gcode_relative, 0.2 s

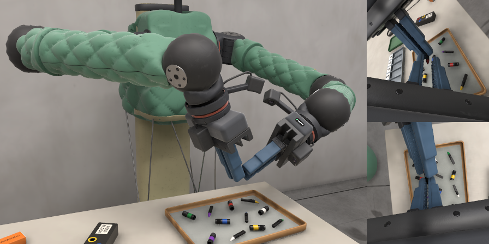R 960 -283 87, -4 42 -91, 100 9 0, 4. L 959 -253 86, 8 -90 -42, -65 27 -71, 16. Camera 1434 -595 311, -89 40 -23, 41 91 0

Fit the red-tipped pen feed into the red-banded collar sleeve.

T1 G91 G1 X0.1 Y0.2 Z0.0 A0.0 B0.0 C0.0 S0.3
T2 G91 G1 X0.0 Y0.0 Z-0.4 A0.0 B0.0 C0.0 S4.2
